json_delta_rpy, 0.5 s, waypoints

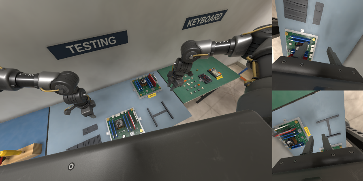R 442 -339 268, 0 0 -100, -99 -13 0, 28. L 384 222 231, 0 0 -100, 98 21 0, 67. Base. Camera 119 -14 813, 53 -11 -84, -20 -98 0

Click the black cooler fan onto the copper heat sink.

{"done": true}
